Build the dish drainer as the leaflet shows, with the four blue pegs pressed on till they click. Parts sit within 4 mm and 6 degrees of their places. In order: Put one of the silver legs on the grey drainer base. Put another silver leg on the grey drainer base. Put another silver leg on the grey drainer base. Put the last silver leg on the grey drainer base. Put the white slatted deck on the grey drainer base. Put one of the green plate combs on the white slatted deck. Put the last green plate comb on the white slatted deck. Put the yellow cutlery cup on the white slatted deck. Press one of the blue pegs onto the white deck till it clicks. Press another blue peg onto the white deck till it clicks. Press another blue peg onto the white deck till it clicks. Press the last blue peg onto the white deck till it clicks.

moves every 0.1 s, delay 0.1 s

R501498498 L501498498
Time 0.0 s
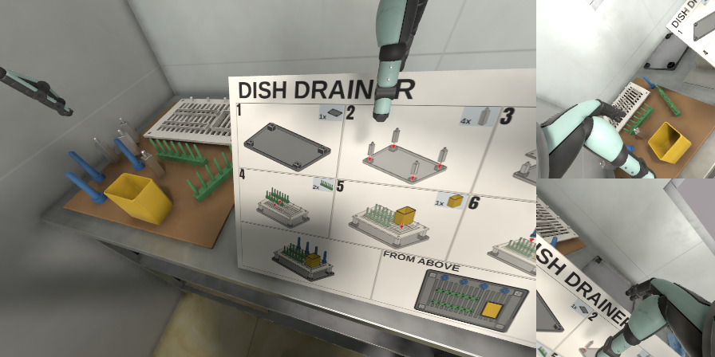C547 R524529306500600500541500591080t513490603i518589604m503589605e578491243 L413530312500600500459500409080t513510603i518411604m503410605e364534253 E525529

R500497498 L500496498
R500493498e497493498 L500492498e499493498
R500487497501500500500e496486495 L500488497501500500500e498486495
R500482496e496481494 L500483496e497481494
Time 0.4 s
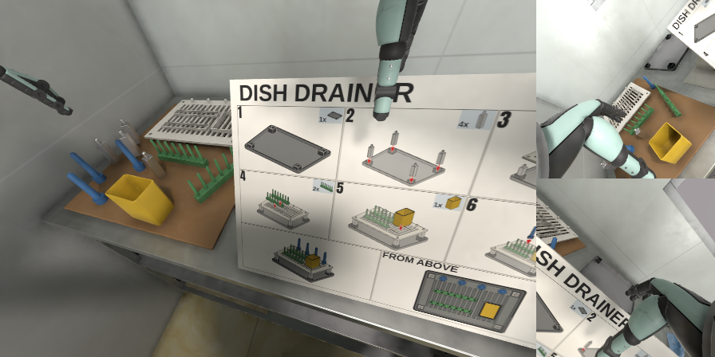C547 R525529307500600500541500591080t513490603i518589604m503589605e577490242 L414530313500600500459500409080t513510603i518411604m503410605e364534253 E525529

R500480496e495479494 L500480496e497476495
R500477498e493476493 L500477498e497473496
R500475499e493475492 L500474499e498472498
R501475499501500500500e493476493 L501474499501500500500e498473499
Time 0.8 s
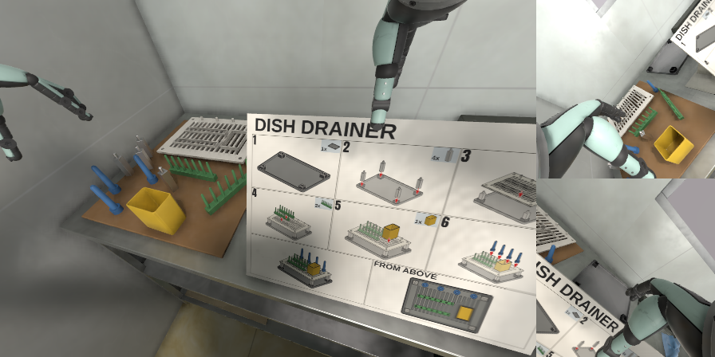C544 R528531312500600501542499591080t513490603i518589604m503589605e578493245 L417532319500600500458500409080t513510603i518411604m503410605e366537258 E525529

R501476498e494477494 L501475498e498475498
R501477498e494478495 L501477498e498476498
R501480498e494479496 L501480498e498477498
R501481499e494480496 L500480499e498477498
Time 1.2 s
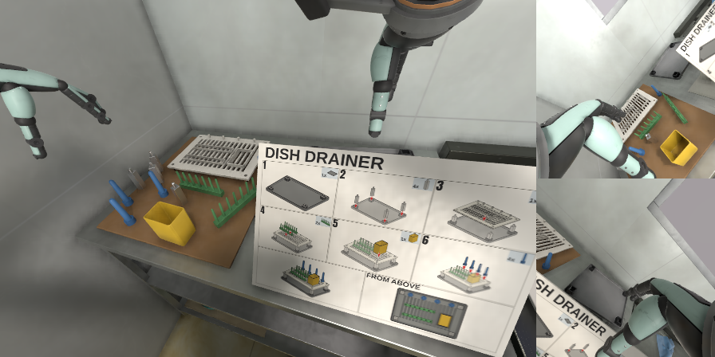C541 R532534319500600501542499591080t513490603i518589604m503589605e578494247 L421535327500600501457501410080t513510603i518411604m503410605e368536265 E525529

R501481499e495481497 L500480499e498477498
R501479499e494480496 L501479499500500500500e499476498
R500481499e494481496 L501480498e499478498
R501482498e495483498 L501481498e499480499
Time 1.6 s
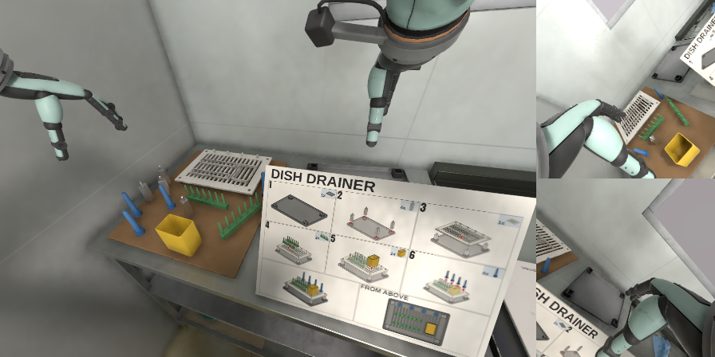C538 R534536325500600501543499590080t513490603i518589604m503589605e579495250 L424538333501600501457501410080t513510603i518411604m503410605e371537270 E525529

R501481499500500500500e495482497 L501481499e499479499
R501481499e495481497 L501480499e499479499
R501480499e495481497 L501478498e499478499
R500479499e495481497 L501479498e499477499
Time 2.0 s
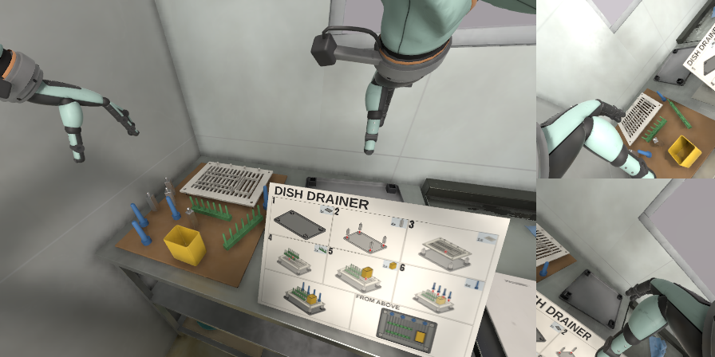C536 R537538330500600501543499590080t513490603i518589604m503589605e579497253 L427540338501600501457501410080t513510603i518411604m503410605e373538275 E525529

R501479498e495480497 L501479499e499477499
R501480498e495480497 L501479499e499477498
R501480499e495481498 L501479499e499477498
R501480499e495481498 L501479499500500500500e500478499
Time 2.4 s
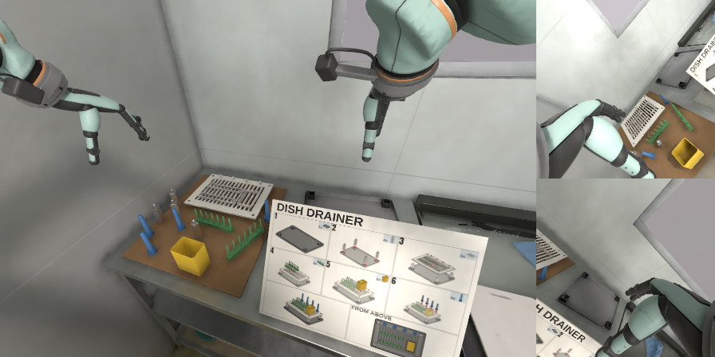C534 R539540334500600501543499590080t513490603i518589604m503589605e580500256 L429542343501600501457501410080t513510603i518411604m503410605e374540279 E525529

R501479499500500500500e495481498 L501479499e500478499
R501480499e495481498 L501480499e499479499
R501480499e495480498 L501479499e500478499
R501479499e495480498 L500478499e500478499
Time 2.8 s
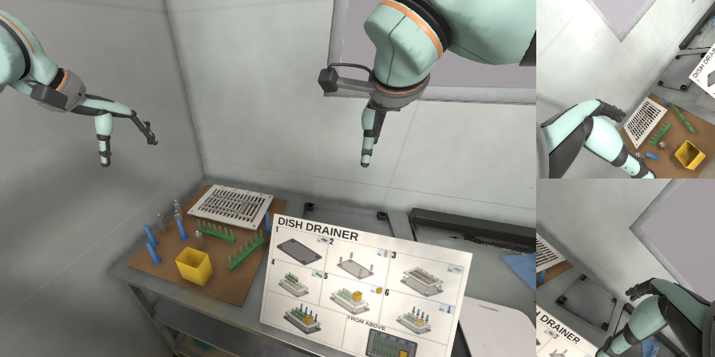C532 R542542338500600501543499590080t513490603i518589604m503589605e580501259 L431543347501600500456501410080t513510603i518411604m503410605e376540283 E525529

R501479499e496481498 L500478498e500479500
R501480499e496481499 L501479498500500500500e500479500
R501482499e496481499 L502481499e500479500
R501484499e497482499 L502483499e499480499
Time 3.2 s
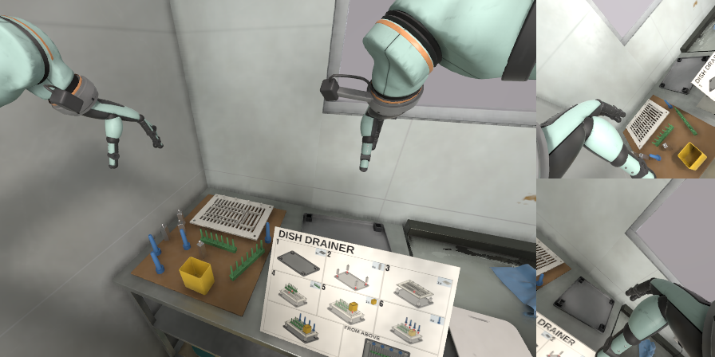C531 R544543342500600501543499590080t513490603i518589604m503589605e580502261 L433544351501600500456500410080t513510603i518411604m503410605e378540286 E525529

R501487499500500501500e498484500 L501487499e499484499
R501492499e498490500 L500492499
R501496499500500500500 L500495499500500500500
R501498498 L501498499
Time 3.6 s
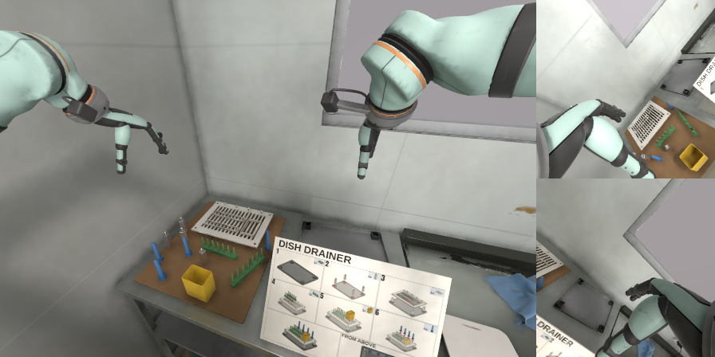C530 R545546344500600500543500590080t513490603i518589604m503589605e580502262 L434547353501600500456500410080t513510603i518411604m503410605e378540288 E525529

R501497498500500500500
hold
hold
L497512493496501501500
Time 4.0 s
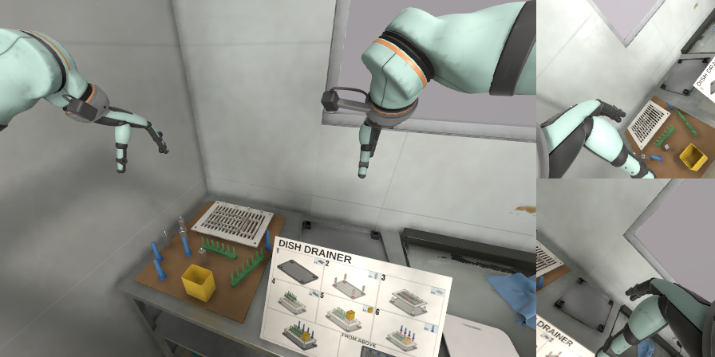C530 R545546344500600500543500590080t513490603i518589604m503589605e580502262 L434547353500600500456500410080t513510603i518411604m503410605e378540287 E525529

L495528489492501501500
L493539489490501500500
L493545489489502500500
L493546486488502500500
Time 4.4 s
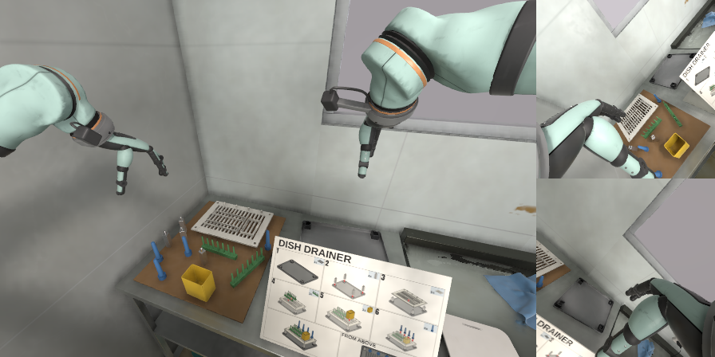C530 R545545344500600500543500590080t513490603i518589604m503589605e580502262 L431564348499599485454487412080t513510603i518411604m503410605e376545284 E525529

L494545484488501499500
L495545481488501498500
L495544479488501497500
L495543477488501496500
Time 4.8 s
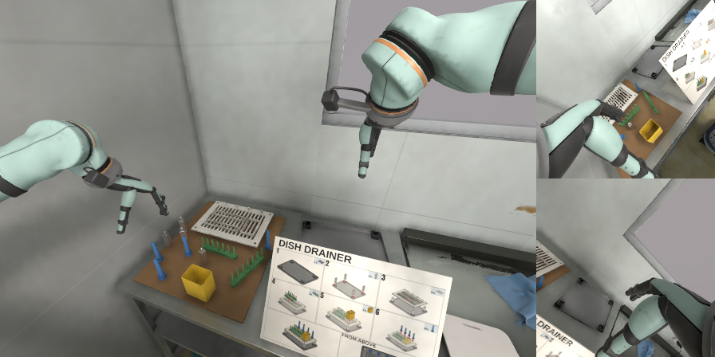C530 R545545344500600500543500590080t513490603i518589604m503589605e580502262 L428585340502594467452472417080t513510603i518411604m503410605e373552278 E525529

L496543475488501496500
L497542474489500496500
Re499500502 L499541472489499495500e497522484
L500540470489499494500
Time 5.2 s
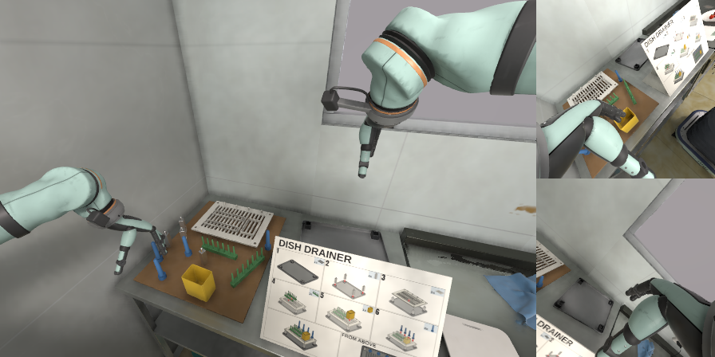C530 R545546344500600500543500590080t513490603i518589604m503589605e580502262 L427605329508587451450461423080t513510603i518411604m503410605e371561271 E525529

L501539470490498493500
L502539469490497493500
L503538468491497492500
L505539468492496492500
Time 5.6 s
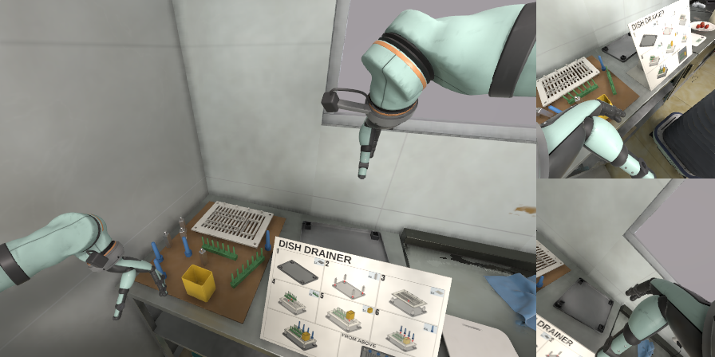C530 R545546344500600500543500590080t513490603i518589604m503589605e580502262 L428621317518578440448455427080t513510603i518411604m503410605e371569265 E525529

L506539469492494493500
L507540470493493493500e509531472
L508541472495493493500
L509542474496492494500
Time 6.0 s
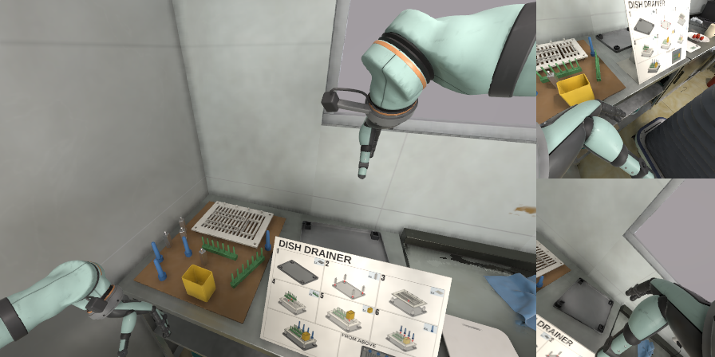C530 R545546344500600500543500590080t513490603i518589604m503589605e580502262 L431639303532567434449453428080t513510603i518411604m503410605e373581253 E525529

L510543477497491496500
L510544481498491498500e520530476
L509545484498491499500e523531479
L509547486499491501500
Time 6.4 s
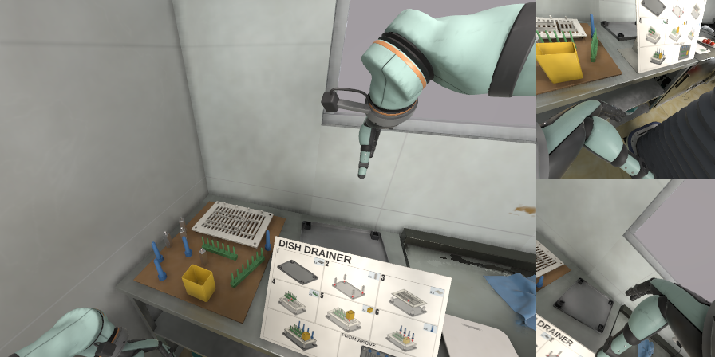C530 R545546344500600500543500590080t513490603i518589604m503589605e580502263 L436662294547561436457452423080t513510603i518411604m503410605e383598240 E525529

L508548489500492503500
L507548492500493505500
L507548493500493506500e526525494
L506548493500494507500e527524496
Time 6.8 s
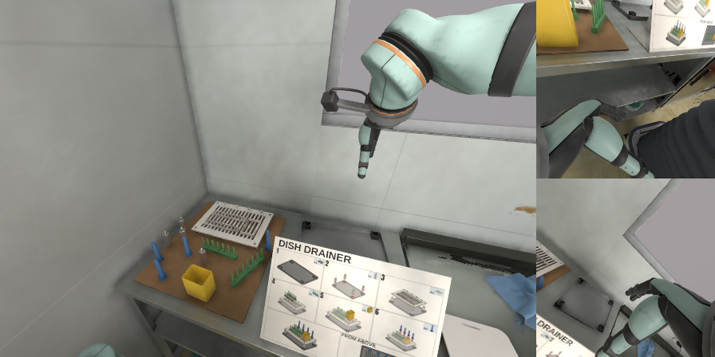C530 R545546344500600500543500590080t513490603i518589604m503589605e580502263 L439684290551563441469449420080t513510603i518411604m503410605e394610236 E525529

L505548494500496509500e525523500
L505548495500497510500e525521504
L504548495500497511500
L504548494499498512500
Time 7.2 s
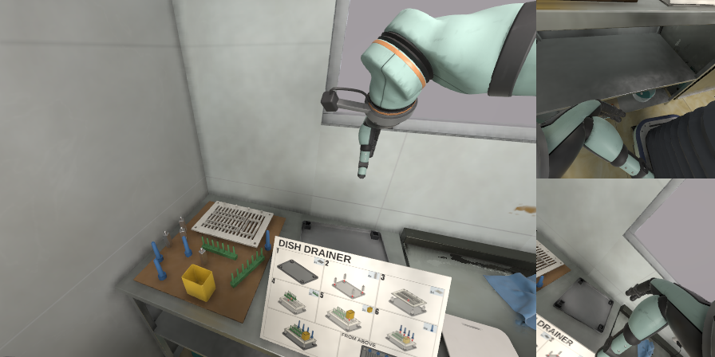C530 R545546344500600500543500590080t513490603i518589604m503589605e580502263 L441707288545568443481445419080t513510603i518411604m503410605e405619238 E525529

L505548493499499512500
L505547492498501513500
L505547490497503515500
L506544488496504515500
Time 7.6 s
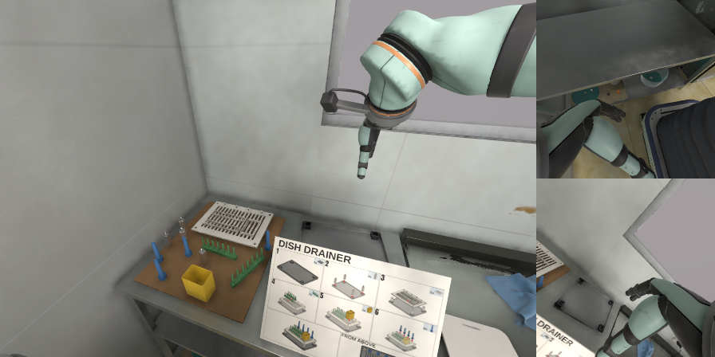C530 R544546344500600500543500590080t513490603i518589604m503589605e580502263 L442727285534572440490439421080t513510603i518411604m503410605e413626244 E525529

L507539487496505515500
L507529487496506513500
L506519489497505509500
L503509494498503505500
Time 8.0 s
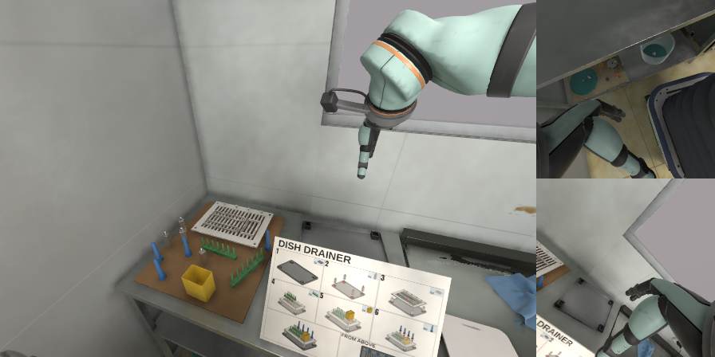C530 R544546344500600500543500590080t513490603i518589604m503589605e579502263 L444743279515573433496433426080t513510603i518411604m503410605e426631254 E525529

hold
hold
hold
hold
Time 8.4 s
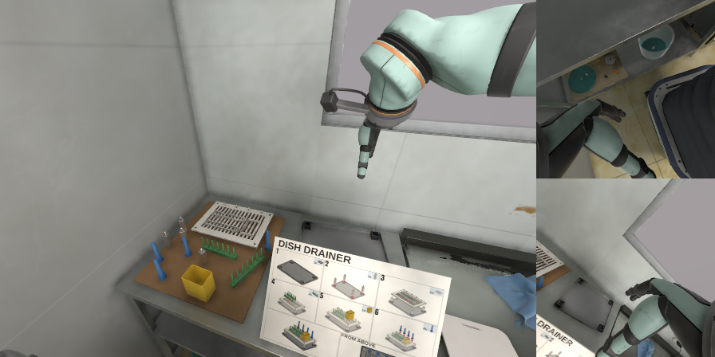C530 R544546344500600500543500590080t513490603i518589604m503589605e579502263 L445744278512572432496432427080t513510603i518411604m503410605e429632257 E525529

hold
hold
L500497499
hold
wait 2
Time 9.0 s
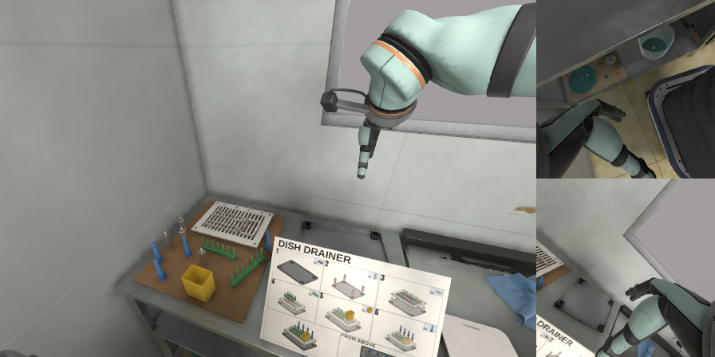C530 R544546344500600500543500590080t513490603i518589604m503589605e579502263 L445744278512572432496432427080t513510603i518411604m503410605e428632257 E525529

hold
R502500498500501502500
R509508497498505509500
R520522493496513521500e529513495
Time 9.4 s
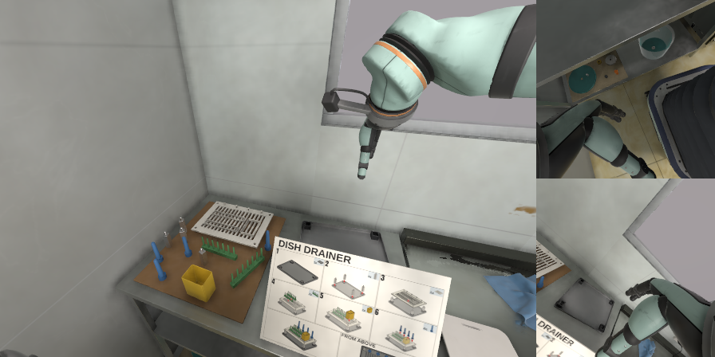C530 R545547344497600500545502589080t513490603i518589604m503589605e580502263 L445744278512572432496432427080t513510603i518411604m503410605e429632257 E525529

R532537487493523535500e546522488
R542547480489534547500e560534480
R548551473485545555500e565542469
R551550467482553557500e563545456
